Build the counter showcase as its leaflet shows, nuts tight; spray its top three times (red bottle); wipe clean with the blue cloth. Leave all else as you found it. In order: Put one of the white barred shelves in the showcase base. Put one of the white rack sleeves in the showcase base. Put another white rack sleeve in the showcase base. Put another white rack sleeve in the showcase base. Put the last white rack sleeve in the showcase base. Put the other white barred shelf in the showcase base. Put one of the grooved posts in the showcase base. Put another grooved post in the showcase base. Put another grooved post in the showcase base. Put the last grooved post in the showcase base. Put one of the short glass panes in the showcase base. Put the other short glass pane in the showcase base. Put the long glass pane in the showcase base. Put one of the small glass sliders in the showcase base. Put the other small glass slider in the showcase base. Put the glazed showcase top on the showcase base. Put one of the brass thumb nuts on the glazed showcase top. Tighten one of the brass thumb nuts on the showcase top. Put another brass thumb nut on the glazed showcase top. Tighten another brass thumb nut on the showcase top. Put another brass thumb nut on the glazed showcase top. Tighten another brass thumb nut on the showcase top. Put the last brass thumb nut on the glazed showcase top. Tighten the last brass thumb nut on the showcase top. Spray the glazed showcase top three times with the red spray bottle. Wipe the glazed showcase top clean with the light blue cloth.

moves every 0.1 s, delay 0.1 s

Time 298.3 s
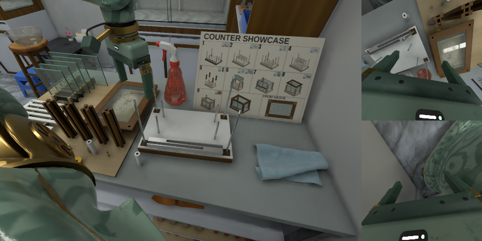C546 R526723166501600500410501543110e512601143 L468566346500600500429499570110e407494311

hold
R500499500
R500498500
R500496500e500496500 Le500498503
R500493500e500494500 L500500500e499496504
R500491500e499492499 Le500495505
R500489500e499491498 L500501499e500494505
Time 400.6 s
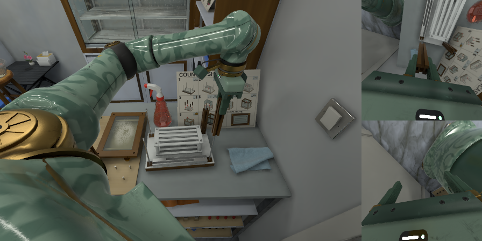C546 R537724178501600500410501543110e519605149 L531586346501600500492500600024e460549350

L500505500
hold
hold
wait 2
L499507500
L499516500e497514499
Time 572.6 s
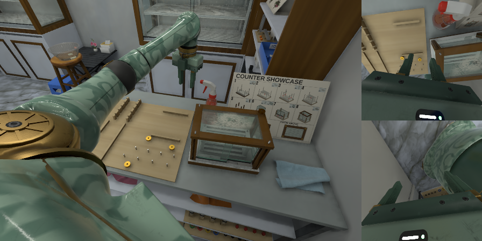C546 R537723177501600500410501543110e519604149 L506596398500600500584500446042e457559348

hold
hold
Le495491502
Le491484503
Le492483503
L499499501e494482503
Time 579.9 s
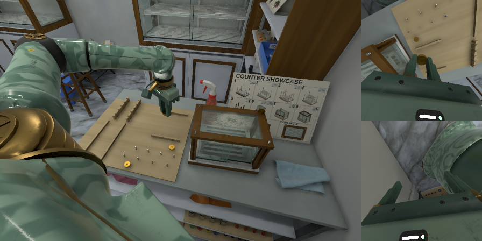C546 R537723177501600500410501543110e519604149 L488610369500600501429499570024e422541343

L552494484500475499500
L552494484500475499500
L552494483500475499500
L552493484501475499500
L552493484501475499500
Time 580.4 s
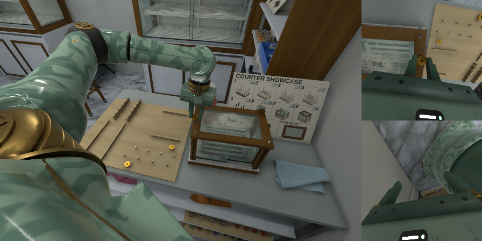C546 R537723177501600500410501543110e519604148 L519607358500600500403500525024e452537350

L552494484500475499500
L552494483500475499500
L552494484501475499500
L552493484501476499500
L552493484500476499500
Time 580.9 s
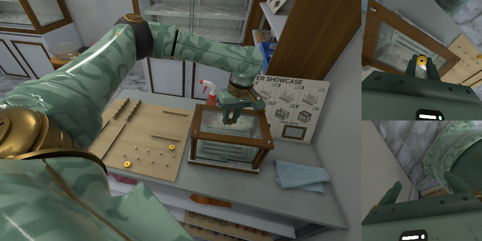C546 R537723177501600500410501543110e518604148 L548604349500600500403500477024e481533346

L551494484501475499500
L548499485501477499500
L542505487501480499500
L525514493500488499500
L508519498500496499500e509510494
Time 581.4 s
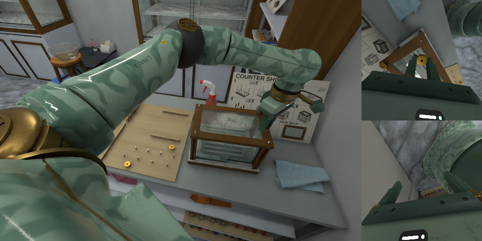C546 R537723177501600500410501543110e518604149 L572604341499600500419499441024e502534335

L500514502e502503498
Le500502500
L499500500
hold
hold
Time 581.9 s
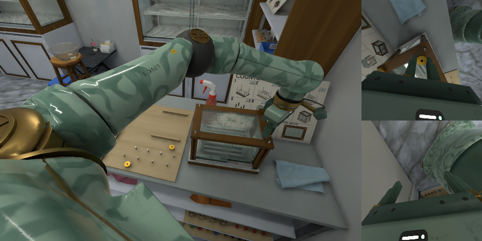C546 R537723177501600500410501543110e518604149 L574609340500600500421500438024e504537334

hold
hold
L503502495
L505504491501499500500
L505504490
L504504491
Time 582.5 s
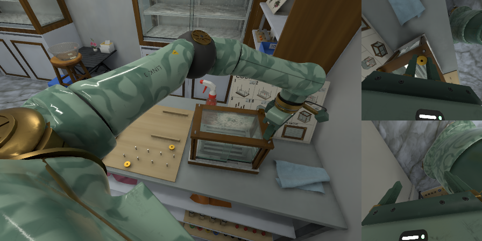C546 R537723177501600500410501543110e518604148 L575611338500600500422500438024e506537333

L502504495
L501503499
L500503500
L500503500
L500503500
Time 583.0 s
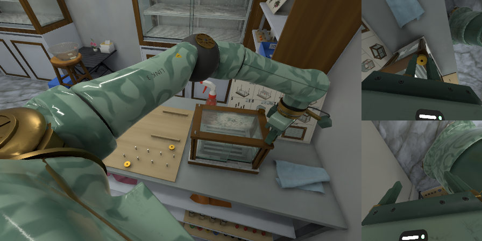C546 R537723177501600500410501543110e518604148 L576613336500600501422500438024e507538331

L500502500
L500501500
hold
hold
L500502500
L500504500500504500500
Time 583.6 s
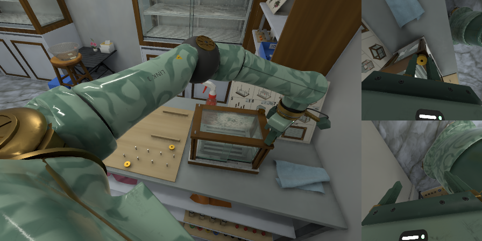C546 R537723177501600500410501543110e519604149 L577614336500600501422500438024e507539331

L500503500500523500500
L500501500500544500500
L500501500500554500500
L500501500500556500500
L500501499500556501500e497509501
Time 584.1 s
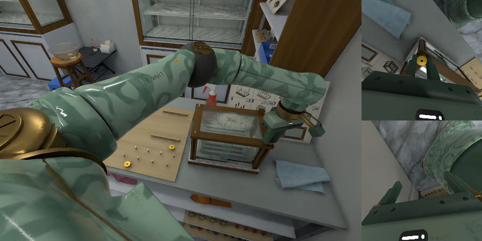C546 R537723177501600500410501543110e519604149 L577615336501600501400501499024e506544333

L499501499500555501500
L499502499500555501500
L499502499500556501500
L499502499499556501500e500507499
L499502499500556501500
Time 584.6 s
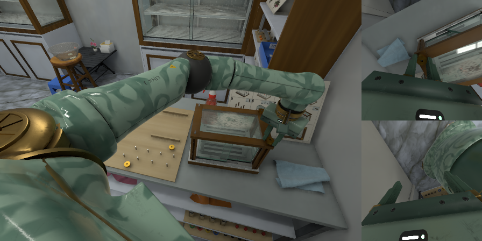C546 R537723177501600500410501543110e518604148 L577614336502600500450501587024e504548333

L499502499500556501500
L499502499500555502500
L499502499500555501500
L499502499500556501500
L499502499500556501500
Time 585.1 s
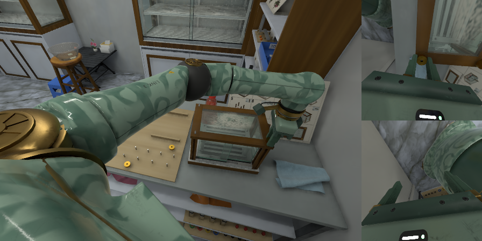C546 R537723177501600500410501543110e518604148 L577615336501600499541500591024e504552333

L499502499500556501500
L499502499500556501500e500505498
L499502499500556501500
L499502499500555501500
L499502498499555501500
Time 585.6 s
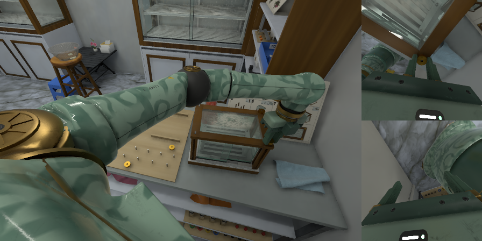C546 R537723177501600500410501543110e519604149 L577615336500600500600500508024e505556332

L499503498499556501500
L499503498500556501500
L499503498500556501500
L499503498499556501500
L499503498499556501500
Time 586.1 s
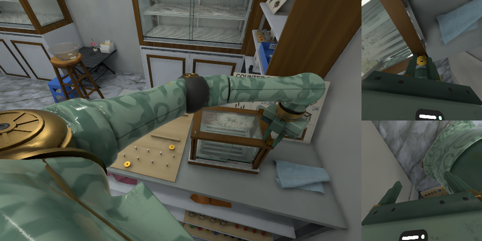C546 R537723177501600500410501543110e519604149 L577615336500600501547500412024e504560331

L499503498500552501500e501503499
L499503498500532501500
L499503498500511501500
hold
hold
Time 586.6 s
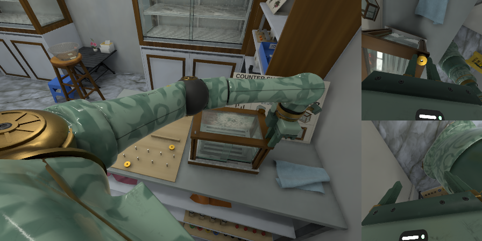C546 R537723177501600500410501543110e519604149 L577615336501600501489501401024e504561330

L499503498500501501512
hold
hold
hold
L500498500500487500500
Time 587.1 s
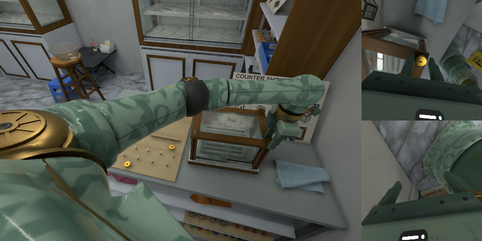C546 R537723177501600500410501543110e518604149 L576616336500600501488501401036e504561330

L501497502500465500500
L501498502500451500500
L501499501500446500500
L500499500501445499500
L500499500501446499500
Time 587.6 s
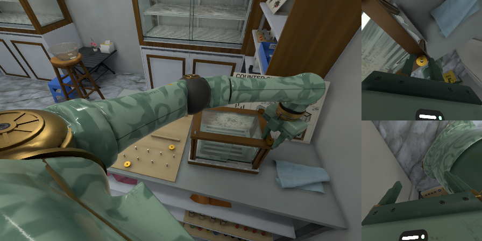C546 R537723177501600500410501543110e518604149 L577615337499600500552500415036e505559330

L499500500500446500500
L500499500500445500500e501491502
L500499500500446500500
L500499500500446500500
L500499500500446500500
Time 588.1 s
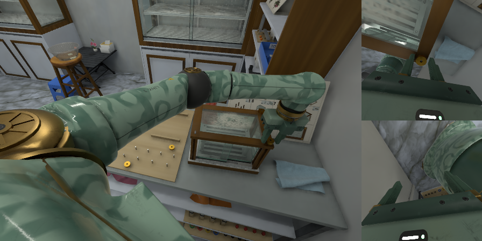C546 R537723177501600500410501543110e518604148 L577615336500600500600500502036e505556331

L500500500501446500500
L499500500501445500500
L500499500500445499500
L500499501500446499500e500490502
L499500500500446500500
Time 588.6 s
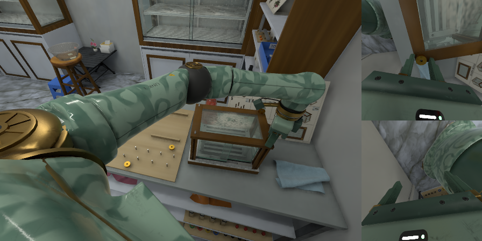C546 R537723177501600500410501543110e518604148 L577615336500600500538500592036e505551332

L500499500500446500500
L500499500500446499500
L500499500500446499500
L500500500500446500500
L500499500500446500500e502489499
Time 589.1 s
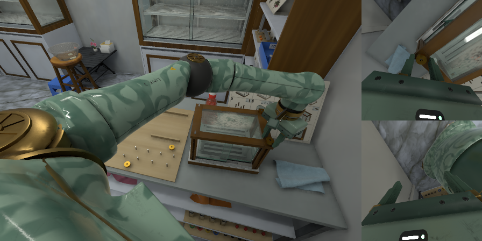C546 R537723177501600500410501543110e518604148 L577615336501600500448500586036e505548333

L500499500500445499500
L500499500500445499500
L500499500500446499500
L500499501500446500500
L500500500500446500500
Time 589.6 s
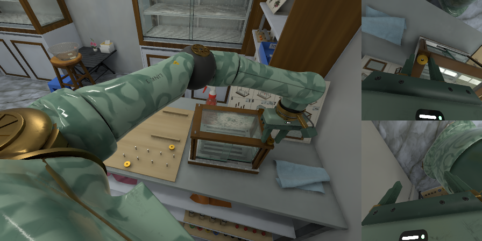C546 R537723177501600500410501543110e518604148 L577614337501600501401501487036e507543332

L500500500500459499480e503490498
L499499500500481499500
L500499500500495500500
hold
L501498501500513500500
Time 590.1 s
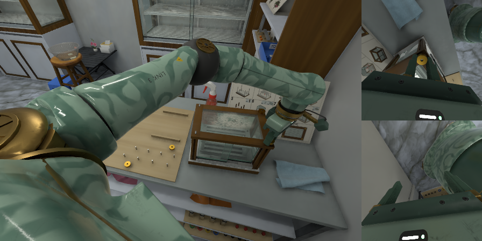C546 R537723177501600500410501543110e519604149 L577615336500600500418500442024e508540331

L501498501500536500500
L501499501500551500500
L501499500500555500500
L501499500500556500500
L500499500500556500500
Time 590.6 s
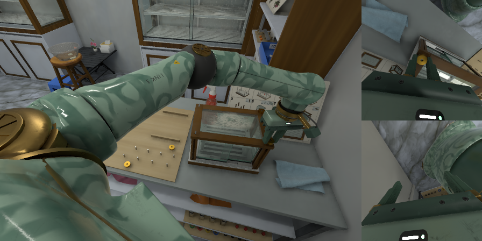C546 R537723177501600500410501543110e518604148 L577615336501600500400501505024e506544332

L500499500500555501500
L499499500500555501500
L499499500500555501500e501505499
L498499500500555501500
L498499500500555501500
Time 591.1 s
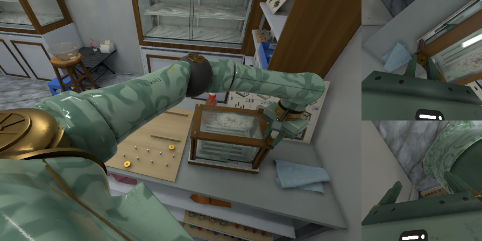C546 R537723177501600500410501543110e518604149 L577615336501600500456501590024e505549333

L498499500500555501500
L498499501500555501500
L498499501500555501500
L498499502500555501500
L498499502500555501500
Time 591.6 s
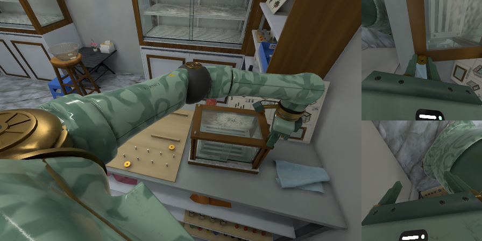C546 R537723178501600500410501543110e518604149 L577615336501600499565500576024e505555332

L498499502501555501500e501503499
L498500502501555501500
L499500503501555501500
L499500503501554501500
L500500503501554501500
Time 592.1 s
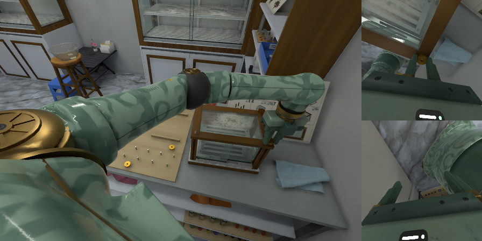C546 R537723178501600500410501543110e519604149 L577615336500600499600500491024e505557332

L500500502501555501500
L500500502501555501500
L501500502500555501500e501501498
L501500502500555500500
L501500501500555500500
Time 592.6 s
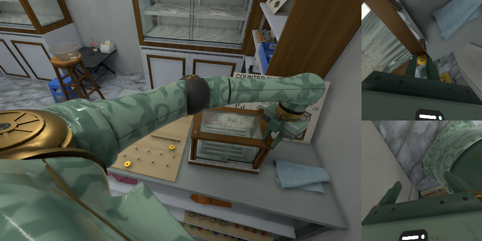C546 R537723178501600500410501543110e519604149 L577615336499600500542500409024e505560330

L501500501500543500500
L502500500500520500500
hold
hold
L502500500500500500512
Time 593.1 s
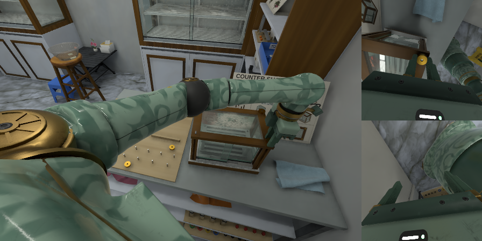C546 R537723177501600500410501543110e519604149 L577615337500600501483501402024e505561330

hold
hold
hold
L499499499500496500500
L499500499500476500500
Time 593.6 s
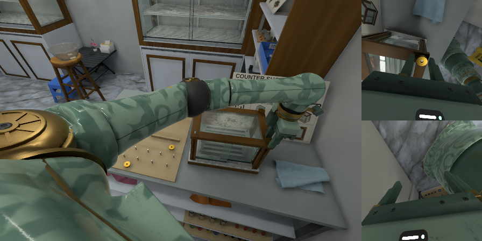C546 R537723177501600500410501543110e518604149 L577615337500600501483500402036e505561330

L500500500501455499500
L500500501501447499500
L499500500500445500500
L499500500500445500500
L500499500500445500500e500492502
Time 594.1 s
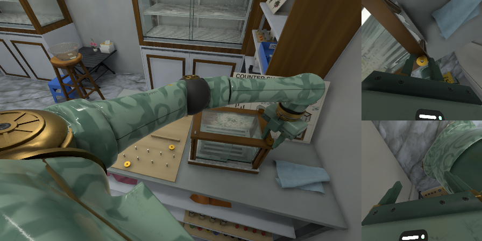C546 R537723177501600500410501543110e519604149 L577615337499600500565501424036e505559330

L500499500500445499500
L500499500501445500500
L500499499500445500500
L500500499500445500500
L500500500500446500500e500491502
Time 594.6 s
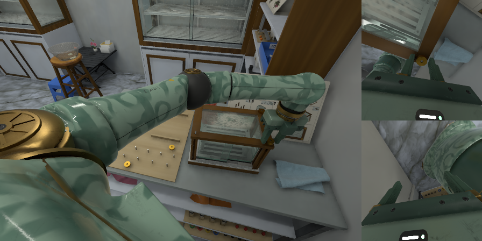C546 R537723177501600500410501543110e518604148 L577615336500600500600500509036e505556331

L500499500500446499500
L500499501501445500500
L500499501500445500500
L500500500500445499500
L499499500500445500500
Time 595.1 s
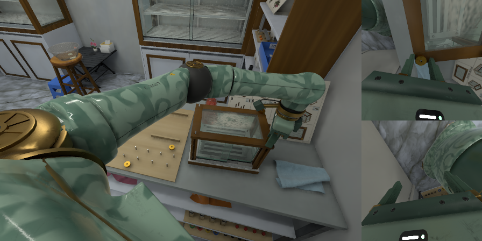C546 R537723177501600500410501543110e518604148 L577615337500600500541500591036e505552332

L500499500500445500500
L500500500500445499500e501490501
L500499500500445499500
L500499500500445500500
L500499500500445500500
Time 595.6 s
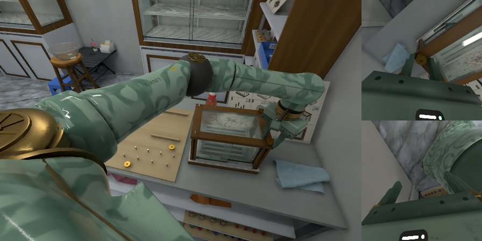C546 R537723177501600500410501543110e518604149 L577615337501600500441500580036e505548333

L500499500500445499500
L500499500500446499500
L499499500500446500500e503489498
L500500500500445500500
L500499500500449499481
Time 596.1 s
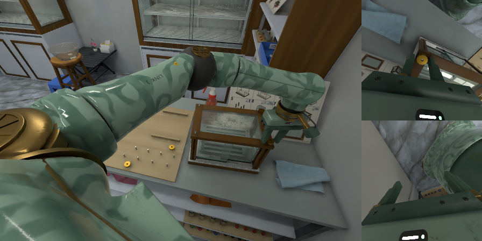C546 R537723177501600500410501543110e519604148 L577615336500600500401500488036e507543332

L500499500500469499500
L499499501500489500500
hold
L501499501501504500500
L501499501500524500492
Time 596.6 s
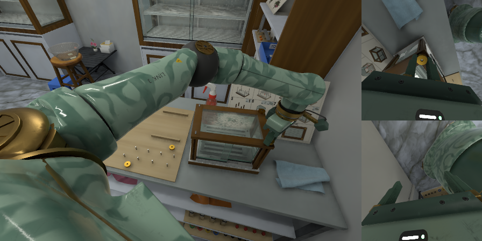C546 R537723177501600500410501543110e519604149 L577615336500600500419500442024e507541332

L501499501500545500500
L501499501500555500500
L501499500500556500500e498507501
L500500500500556501500
L500500500500556501500
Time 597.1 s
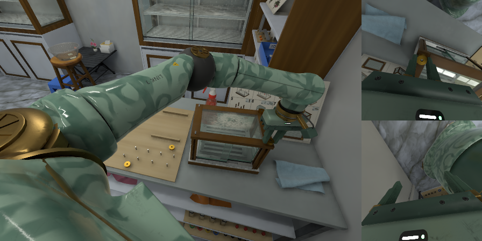C546 R537723177501600500410501543110e519604149 L577615336501600500401501515024e506545332

L499500500500555501500
L499500500500555501500
L499500500500555501500
L498500500500555501500
L498500500500555501500e502505499
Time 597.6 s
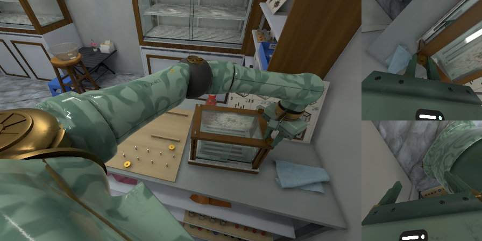C546 R537723177501600500410501543110e519605149 L577615336501600500466501594024e505550333

L498500501500555501500
L498500501500555501500
L498500501501555501500
L498500502501555501500
L498500502500555501500
